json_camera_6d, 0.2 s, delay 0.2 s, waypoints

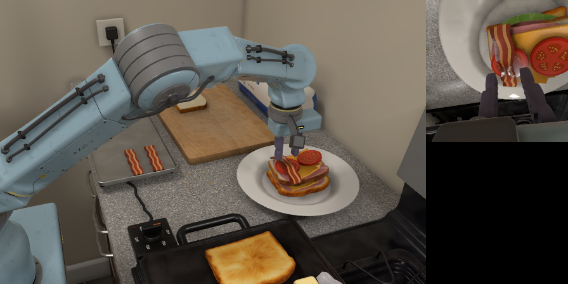R 145 23 986, 0 84 54, 94 -18 29, 28. Base. Camera 626, 1 -85 -52
{"arm": {"position": [0.145, 0.023, 0.986], "rotation": [-0.347, -0.503, 0.792, 0.938, -0.183, 0.295], "gripper": 0.028}, "base": [0.000, 0.000, 0.000]}

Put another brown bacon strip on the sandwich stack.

{"arm": {"position": [0.065, -0.008, 0.978], "rotation": [-0.347, -0.502, 0.792, 0.938, -0.187, 0.292], "gripper": 0.034}, "base": [0.000, -0.001, 0.000]}
